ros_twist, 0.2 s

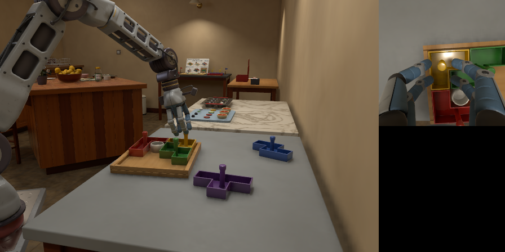R 872 257 85, 24 -13 -96, -45 -89 1, 36, tips 19 -26 146, 18 26 147, -18 25 146, -18 -25 146. Camera 611 -798 360, 25 94 -23, 97 -26 0

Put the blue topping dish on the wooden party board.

twist: {linear: {x: 0.157, y: -0.055, z: 0.090}, angular: {x: -0.09, y: -0.18, z: 0.02}}
gripper: {position: 0.036}
thumb: {thumb_x: 0.000, thumb_y: 0.000, thumb_z: 0.000}
index: {index_x: 0.000, index_y: 0.000, index_z: 0.000}
middle: {middle_x: 0.000, middle_y: 0.000, middle_z: 0.000}
ring: {ring_x: 0.000, ring_y: -0.005, ring_z: -0.001}
